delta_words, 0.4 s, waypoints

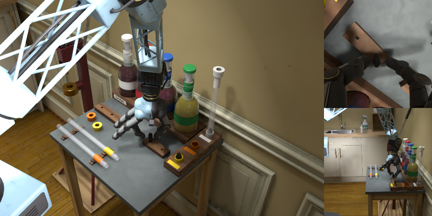R -33 876 917, -3 100 1, -100 -3 -1, 31, tips 0 -28 176, 30 124 157, 0 26 178, -30 125 157. Camera 935, 1 63 77, 100 -1 0

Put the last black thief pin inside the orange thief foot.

R right 2 up 1 near 1 close 19t500511500i500500501m500489500r500500500
